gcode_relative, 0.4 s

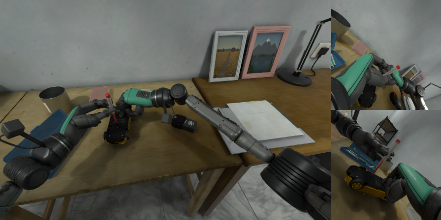R 615 97 51, 13 56 -82, 17 80 58, 0, tips 21 44 80, 17 47 124, 6 43 75, -10 40 66, -22 39 60. L 560 114 129, 39 -92 1, -92 -39 0, 7, tips 16 -36 124, 25 -58 125, 6 -58 126, -10 -43 56, -22 -42 51. Base. Head -6 25. Camera 222 -9 417, 74 -9 -67, -10 -99 3

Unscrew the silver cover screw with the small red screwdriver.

T1 M100 (index) -1.2 4.3 1.8
T2 G91 G1 X0.2 Y0.0 Z-0.8 A0.4 B-0.1 C1.9 S0.0
